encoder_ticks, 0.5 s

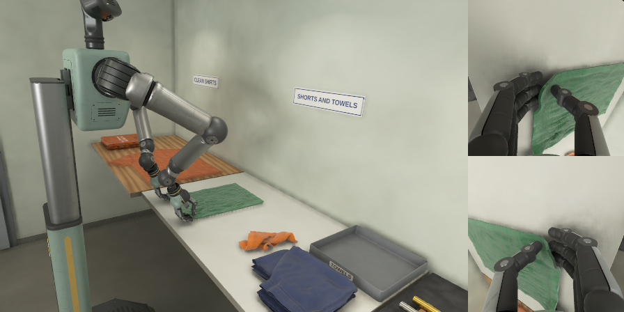R joints 64 19 -132 103 -33 -62 -21, 389 -97 32, 48 0 -88, -88 -2 -48, 11, tips 0 -16 145, 23 13 146, 0 13 146, -23 13 146. L joints 60 35 -130 108 -10 -62 -49, 389 160 33, 48 0 -88, 88 -1 48, 13, tips 0 17 145, 23 -14 147, 0 -14 147, -23 -15 147. Torso joints 936. Base. Camera -178 -1239 722, 55 78 -30, 83 -56 5
2775,2268,552,3221,1670,1341,1814,11,0,-16,145,23,13,146,0,13,146,-23,13,146,2735,2444,564,3273,1931,1341,1489,13,0,17,145,23,-14,147,0,-14,147,-23,-15,147,936,0,0,2048

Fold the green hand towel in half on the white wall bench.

2759,2285,571,3256,1632,1310,1831,25,0,-24,145,23,22,146,0,22,147,-23,22,146,2727,2466,560,3310,1954,1315,1463,27,0,24,145,23,-23,147,0,-23,147,-23,-23,147,937,0,0,2048
